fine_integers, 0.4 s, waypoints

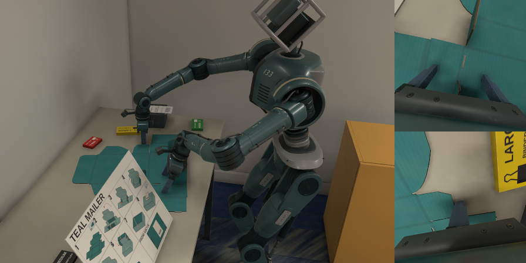R 590 -199 12, 0 -1 -100, -1 -100 1, 0. L 495 119 18, 41 -1 -91, -2 -100 0, 104. Base. Camera 499 1433 986, -8 -87 -49, -100 8 3
58997,-19949,1202,31342,-179,20,0,49489,11856,1763,30675,-231,6541,10382,0,0,0

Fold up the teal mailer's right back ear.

59245,-18955,1111,31328,-190,0,29,49386,11860,261,30641,-139,6576,10382,3,5,1
